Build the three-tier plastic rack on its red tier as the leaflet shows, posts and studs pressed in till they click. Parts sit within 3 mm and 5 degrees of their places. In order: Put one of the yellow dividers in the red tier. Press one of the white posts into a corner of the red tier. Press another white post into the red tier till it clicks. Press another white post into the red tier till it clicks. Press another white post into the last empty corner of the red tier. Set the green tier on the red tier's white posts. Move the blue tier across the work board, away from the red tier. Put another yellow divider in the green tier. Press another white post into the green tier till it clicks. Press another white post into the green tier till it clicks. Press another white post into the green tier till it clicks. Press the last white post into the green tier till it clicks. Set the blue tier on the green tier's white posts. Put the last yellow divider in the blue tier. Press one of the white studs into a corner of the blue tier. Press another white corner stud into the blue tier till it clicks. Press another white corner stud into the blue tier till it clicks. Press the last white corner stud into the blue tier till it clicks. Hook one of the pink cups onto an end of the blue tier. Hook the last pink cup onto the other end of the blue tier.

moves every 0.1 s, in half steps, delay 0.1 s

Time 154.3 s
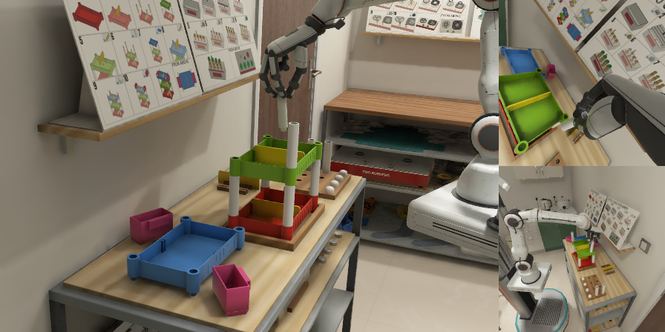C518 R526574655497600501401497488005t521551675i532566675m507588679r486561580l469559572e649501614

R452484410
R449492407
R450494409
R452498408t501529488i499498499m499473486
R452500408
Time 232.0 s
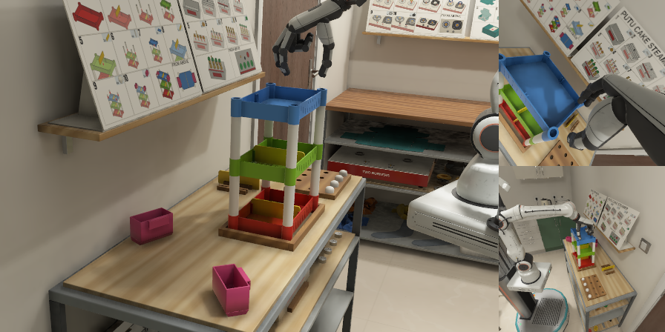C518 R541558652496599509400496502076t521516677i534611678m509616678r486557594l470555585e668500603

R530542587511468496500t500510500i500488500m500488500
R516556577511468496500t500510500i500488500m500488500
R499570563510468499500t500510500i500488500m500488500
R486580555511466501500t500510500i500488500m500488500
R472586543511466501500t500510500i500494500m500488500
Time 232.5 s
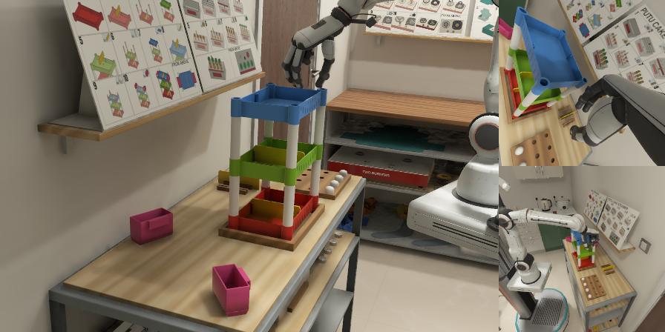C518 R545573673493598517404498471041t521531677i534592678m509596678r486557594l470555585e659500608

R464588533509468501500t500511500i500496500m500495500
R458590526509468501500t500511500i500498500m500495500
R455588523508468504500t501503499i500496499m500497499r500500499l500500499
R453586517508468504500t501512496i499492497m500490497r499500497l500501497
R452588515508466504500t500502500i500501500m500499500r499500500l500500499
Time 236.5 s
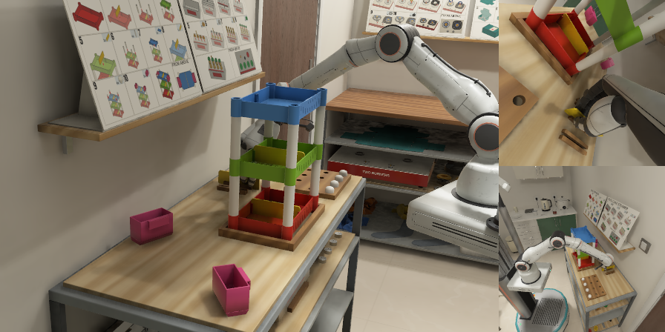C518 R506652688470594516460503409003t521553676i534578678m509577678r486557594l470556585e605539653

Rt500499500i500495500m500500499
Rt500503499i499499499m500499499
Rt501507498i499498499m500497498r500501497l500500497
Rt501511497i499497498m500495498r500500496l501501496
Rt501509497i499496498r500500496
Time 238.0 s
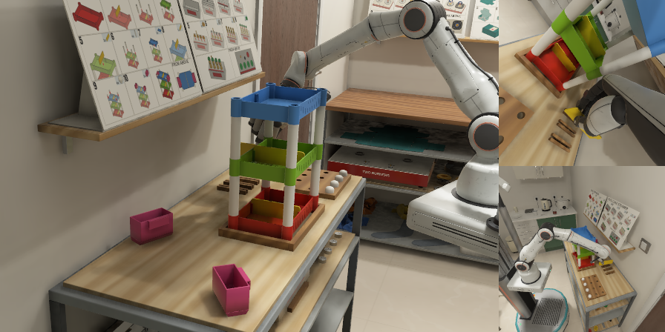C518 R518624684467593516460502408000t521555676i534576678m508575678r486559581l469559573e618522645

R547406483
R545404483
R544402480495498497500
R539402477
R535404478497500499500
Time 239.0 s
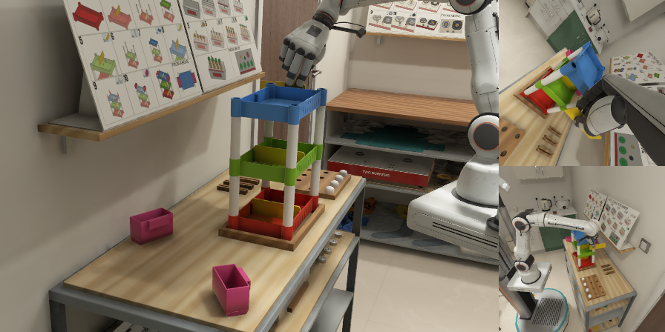C518 R538572671467593514461499408000t521555676i534576678m508575678r486560580l469559573e642504625

R511414437497498499500
R505426423496498499500
R501446413
R496464404
R493480399496498501500
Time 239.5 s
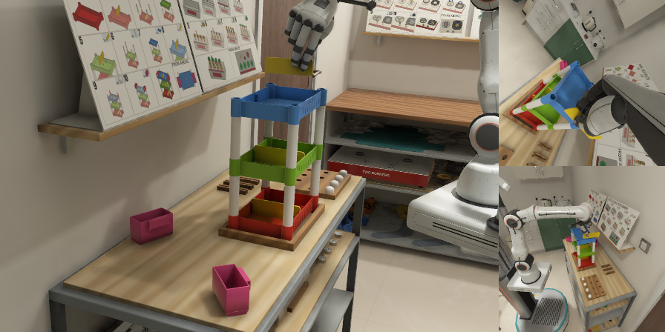C518 R539553650467594512461498408000t521555676i534576678m508575678r486560580l469559573e650501616

R491494400
R491506402
R491514406
R491518419495498504500
R493522439
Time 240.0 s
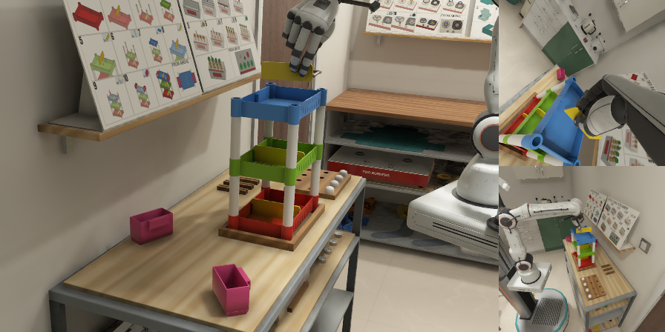C518 R535554624467594511462497408000t521555676i534576678m508575678r486560580l469559573e658500608

R497522465496500501500
R500522485
R502516499
hold
hold
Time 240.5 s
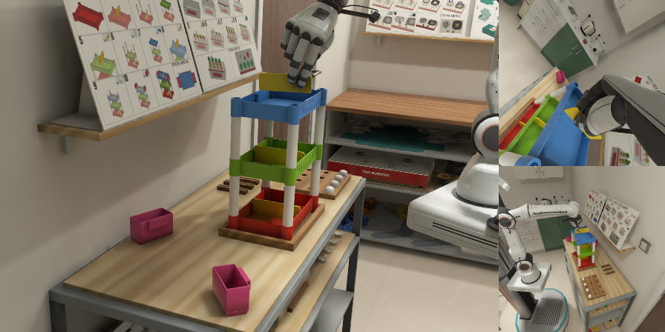C518 R534559617467594509462495408000t521555676i534576678m508575678r486560580l469559573e660500607

hold
hold
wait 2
R499502498501496504500
R497506497504494505500
R497506497504494505500t500508497m500495497r499501499
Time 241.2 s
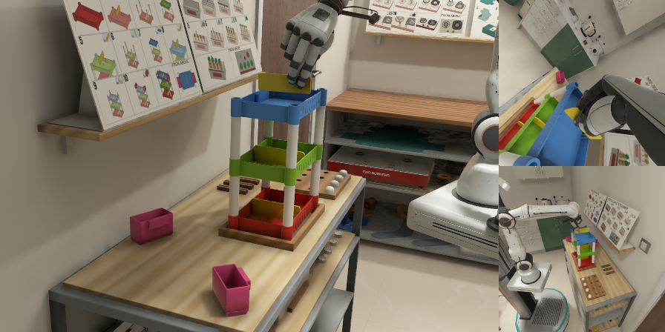C518 R534560617465593509464495407000t521555676i534576678m508575678r486560580l469559573e660500607

R499504498502496506500
R502504499501498504500
R503504501
R502504499
R502506499
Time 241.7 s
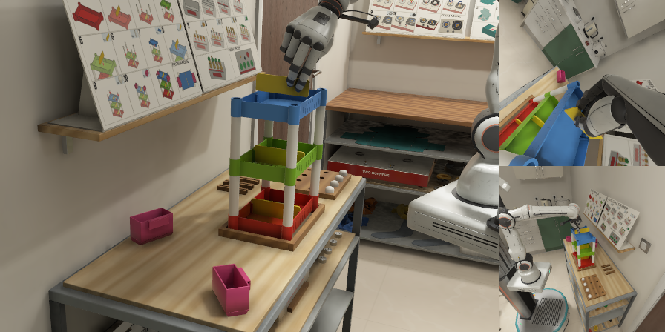C518 R533561617462592510466496406000t521554676i534576678m509575678r485561580l469559572e660500607

hold
hold
hold
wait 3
R501500502499500498500
R501504502
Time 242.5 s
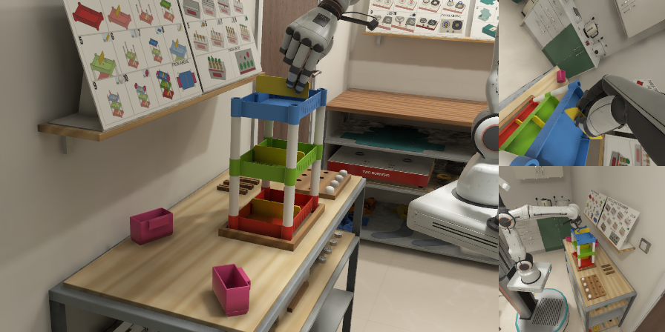C518 R533562616462592509466496406000t521554676i534576678m509575678r485561580l469559572e660500607

R503506501
R504506501
R503506501
hold
hold
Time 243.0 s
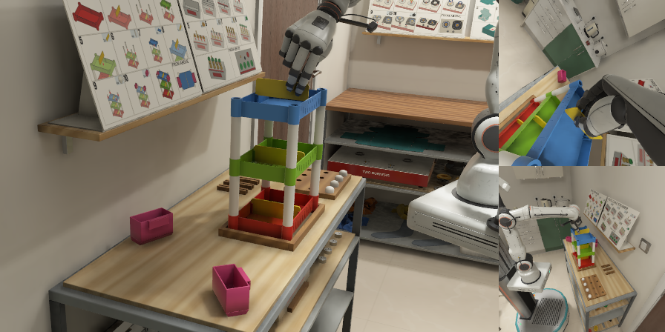C518 R533564616463592509466496406000t521554676i534576678m509575678r485561580l469559572e659500607

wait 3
R503506501
R503514501
R503520501
R503522501
R503522501
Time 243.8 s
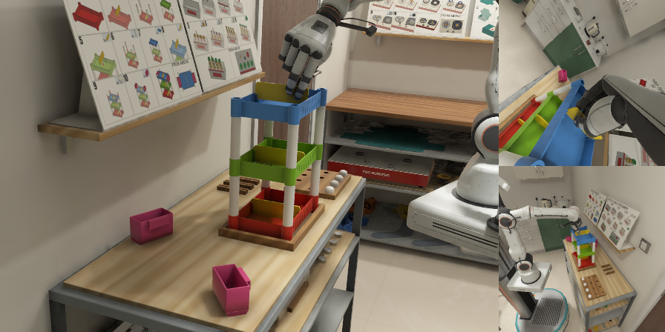C518 R533567617463592509466496406000t521554676i534576678m509575678r485561580l469559572e659500607

R504518501
R504510501
hold
hold
hold
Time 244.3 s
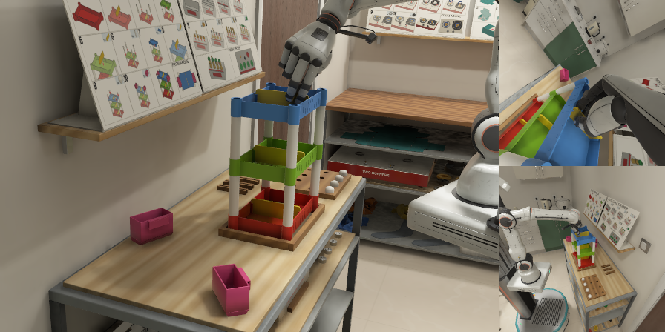C518 R533571617463592509466496406000t521555676i534576678m509575678r485561580l469559572e659500607

hold
Rt500504499i499498499m500498499
R500498500t501500500i500499500m500499500
Rt500499500i500501500m500501500
Rt500498500i500502500m500502500
R503498501t500498500i500503500m500503500
R503496501t500497500i500503500m500503500
R503488501t500491500i500510500m500511500r500498505l501498503
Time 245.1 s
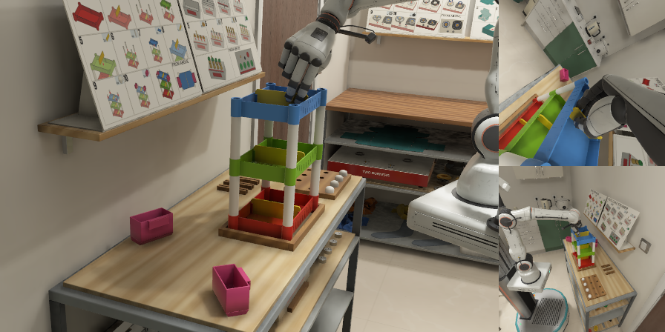C518 R532571616463592509466496406004t521552676i533578678m509577678r485561580l469559572e659500607

R503478501i500510500m500511500l501496505
R503466501t500495500m500509500r501496506l500499506
R503458501r500499507l500499504
R503464501r500499506l501500502
R503476501499500498500r500500506l501500502
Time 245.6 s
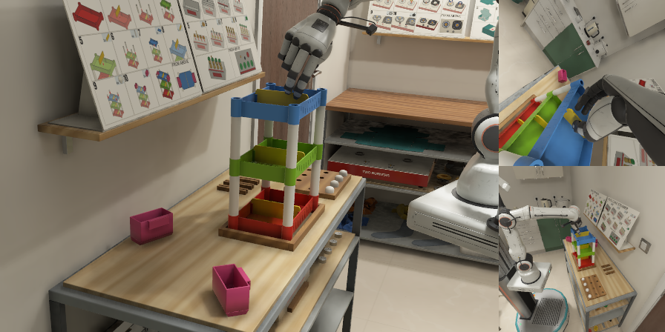C518 R533564617463592509466496406024t521544676i534589678m509589678r486557587l469557579e659500607

R503488501r500500503l501500502
Rr500500503l500500502
Rl500500502
Rl500500502
Rt500499501i500501501l501500502
Rt500493502i500509502m499495497
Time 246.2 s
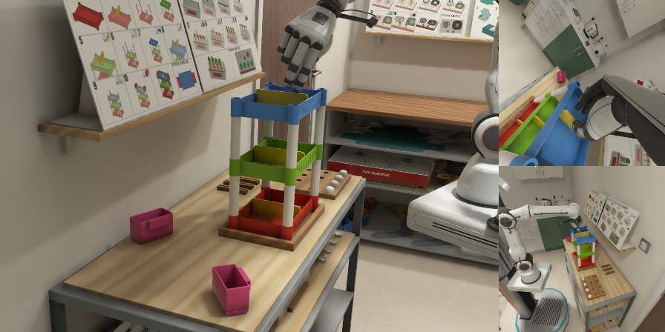C518 R533561617464593509466496406024t521544676i534589678m509590678r486557594l469556583e659500607

Rt500476504i497528504m498479480
Rt500457502i495545502m499474455
Rt500452498i491545497m501480441l500500501
Rt500464495i492530494m502494452l500499501
Ri493514496
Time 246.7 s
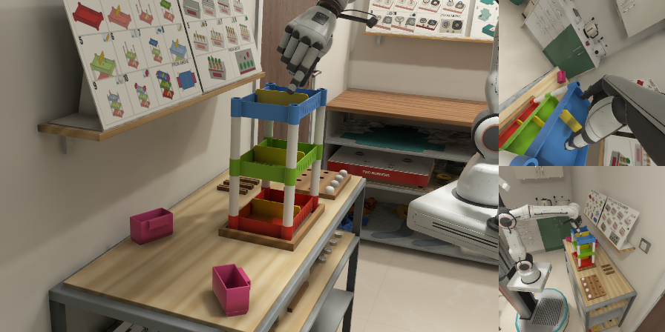C518 R533561617464593509466496406083t521496678i526640679m508561622r486557594l469556584e659500607

Rm500500491
hold
R504498501t500502501i499497501m500500499l501500500
R514496506500502500500t501508501i500492500
R530492515499504498500t500513501i500490500
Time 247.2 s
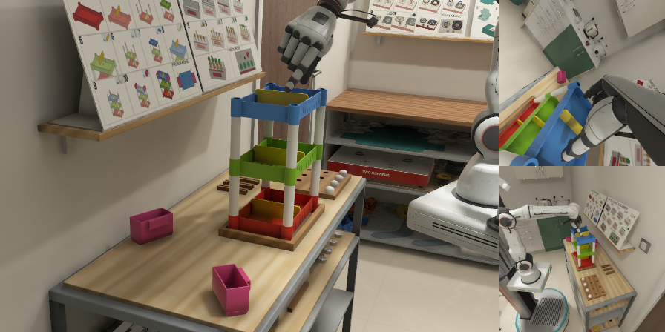C518 R533561617464593509466496406096t521485675i521643678m509562606r486557594l470555584e659500607

R551490528499510496500t500513501i500490500
R569488539496514495500t500509501i500490500
R579494544496516493500i500488500
R581500548497518490500t500503498i500490500
R580510552497518490500t500508499i500489500
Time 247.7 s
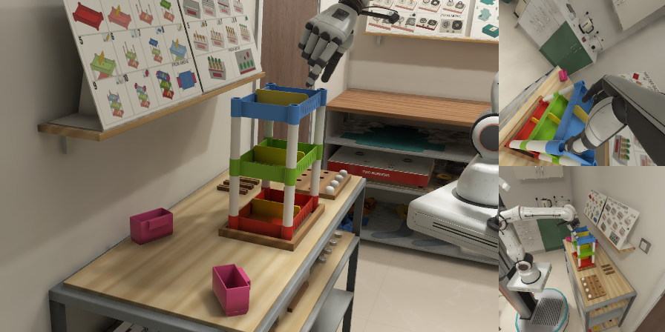C518 R549560625468594510455495411071t522500677i522624678m509562606r486557594l470555584e669500602

R578518553497518490500t500510500i500489496
R570532553496518489500t500511500i500489491
R561546554496518489500t500512500i501489483
R551562555496518489500t500510499i502489482
R539568550496516489500t500509495i502490488
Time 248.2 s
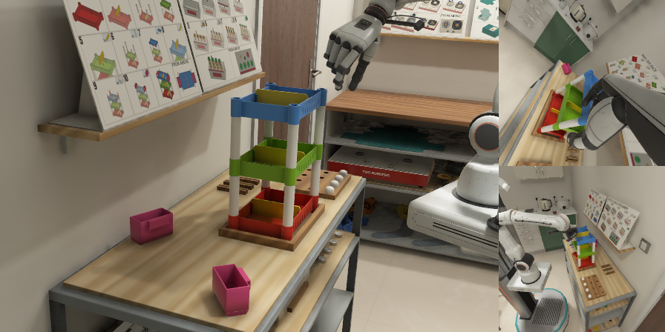C518 R569568639476596511440494420045t522516677i522604664m509562606r486557594l470555584e676502594

R530576547497516490500t500509488i501497495
R523582545496516493500t501511479i500498499
R514584544496514493500t501510483i500499500
R510586543498514492500t500507495i500498500
R505586541498514494500t499506504i501491498m500500497r500501497l500501498
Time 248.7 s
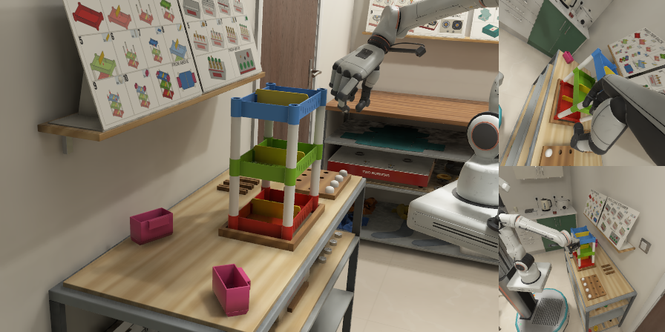C518 R576590652484598508429494430026t523533656i524597656m509562606r486557594l470555584e670501596

R502586537498516494500t501501498i500499500m500500499r500501500l500500501
R495586537496516495500i500502501m500500501r500500501l500500501
R491588539497516497500t501499495m500500502
R490588539497516497500t500501499i500501500
R488586535497518497500i500501500
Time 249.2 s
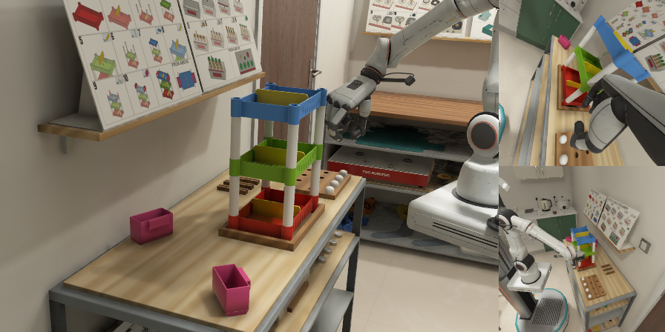C518 R575614662490599504419495441023t524535654i524597657m509562606r486557594l470555585e659500610

R486586536497518497500
R484586537497518499500
R482586535496518499500
R481584533497518499500
R484576528497516499500i500499500
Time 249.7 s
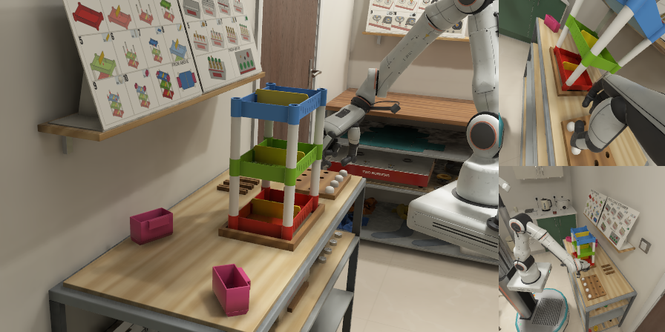C518 R571638672495600499411495456022t524536655i524597657m509562606r486557594l470556585e646504629

R488562521498512501500
R494544513
R499530503503502501500
R500514500
hold
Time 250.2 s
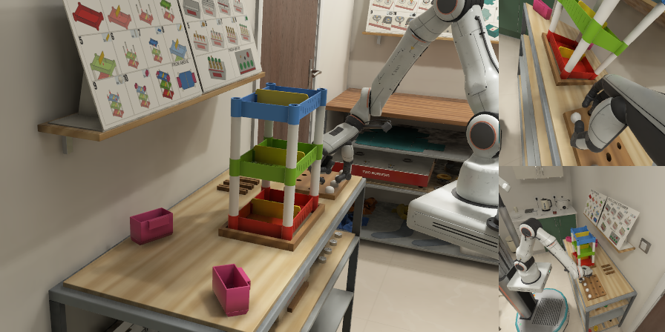C518 R568652676496600497408495462021t524536655i524597657m509562606r486557594l470556585e638510640

hold
hold
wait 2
R501498497
R499498498
hold
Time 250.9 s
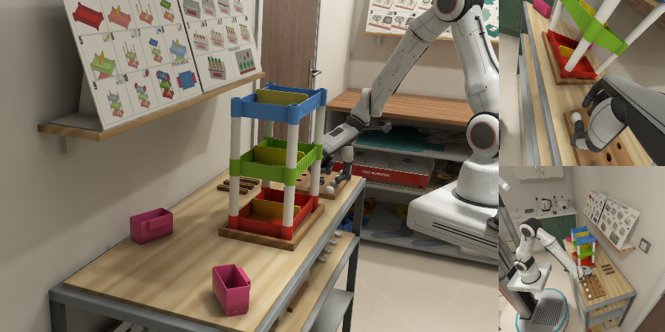C518 R568652676495600498408495462021t524536655i524597657m509562606r486557594l470556585e638510640

hold
hold
R504514499
R504528501
R504532501
R504526501502500499500
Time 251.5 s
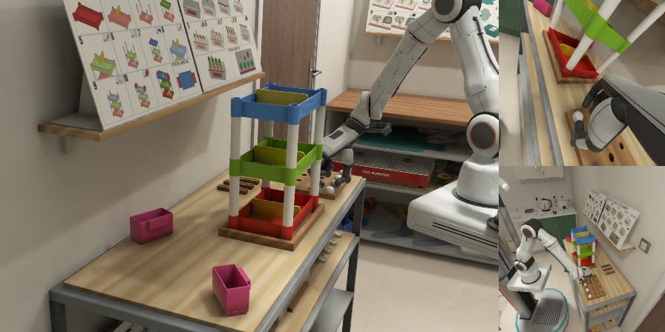C518 R568655676495600498408495462021t524536655i524597657m509562606r486557594l470556585e637512642

R502514499
hold
hold
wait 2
Rt500505501i500495500
hold
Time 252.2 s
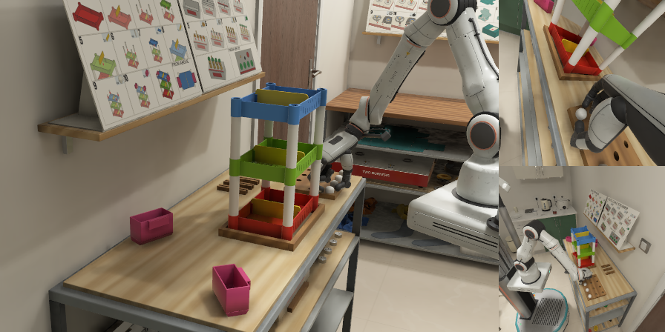C518 R569658676496600499407496462021t524536654i524596657m509562606r486557594l470556585e635513644

Rt501504500i501495500
Rt501502500i501495500
R501502497t501502500i501495500
Ri500495500
Rt500503500i500499500
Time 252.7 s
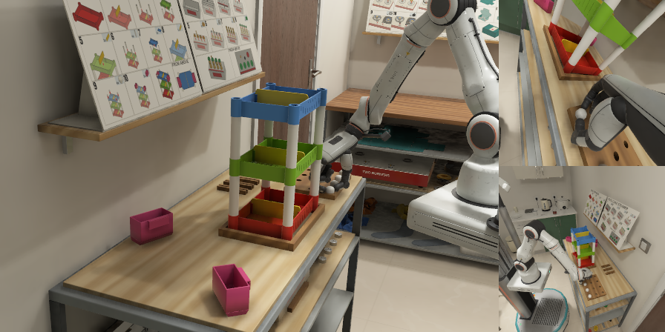C518 R568659676496600499407496462013t524541654i525589657m509562605r486557594l470556585e635513644

Rt500502499i500496498m500500499r500500499l501500499
Rt501510496i502489495m500500496r500500496l501501496
Rt502517493i503482491m500499495
R502492499t502519492i503481490m500500495r500500496l501501496
R502476499t503520492i504480490m500500495r500500496l501501496
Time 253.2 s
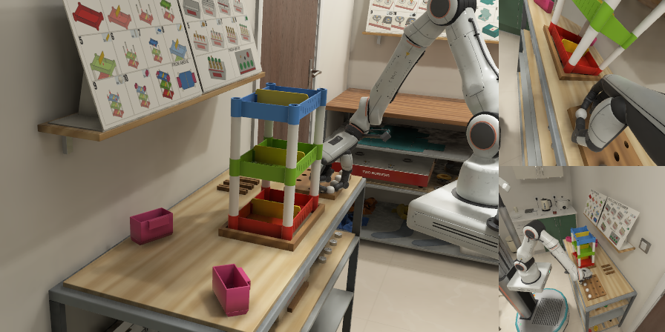C518 R568659676496600499408496462009t524543653i525586656m509562602r486557591l470556582e635513644

R499456496t503521492m500500496r500500496
R491440490t502519493i503482492m500500496r500501496l500501497
R481422487t501515494i502485493m500500496r500501496l500500497
R474408483t502517493i503483492m500500496r500501496l500501497
R469398481t502520492i503481491m500500496r499501496l500501497
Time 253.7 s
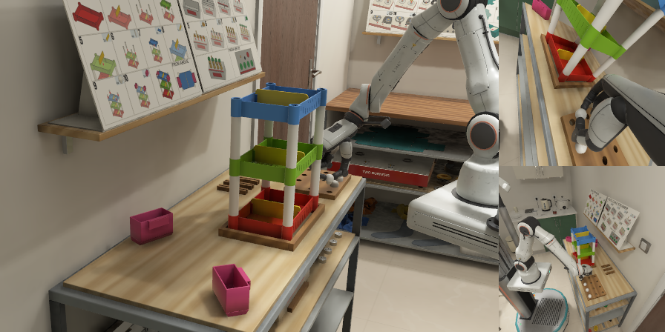C518 R566646674495600499408495462009t524543654i525586656m509562595r486558585l470558577e640508636

R469396481t503521491i504480490m500501496r499501497l500501497
R467392481r499501497l500501498
R469396483m500502498r500502498
R470396485t502521491
R470392486
